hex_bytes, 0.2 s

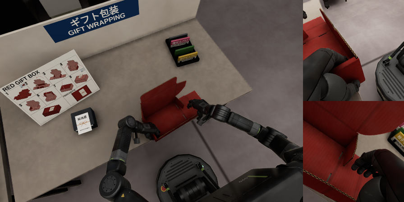R 258 954 329, -4 100 -5, -52 2 85, 69, tips 15 5 124, 21 89 125, 4 89 125, -12 89 122, -27 91 108. L 17 1015 187, 17 92 -35, -93 3 -37, 3, tips 17 -48 121, 21 -68 125, 4 -65 125, -13 -62 121, -29 -63 109. Base. Camera 1818, 1 92 39, 100 -1 0

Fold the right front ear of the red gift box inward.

77F8F98E47B07C27F148A8008008008008008008008008008008008008008008008057FB800800800800FFF800800800800800800800800800800800800800800800800800800
